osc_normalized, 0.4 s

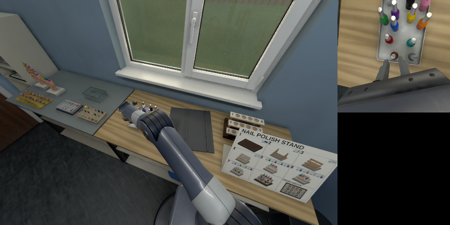R 456 591 95, 32 14 -94, 39 -92 0, 28. Base. Camera 15 181 810, 63 21 -75, 32 -95 0

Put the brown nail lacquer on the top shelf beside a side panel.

[0.057, 0.028, -0.163, 0.000, 0.000, 0.000, 0.50, 0.000, 0.000, 0.000]
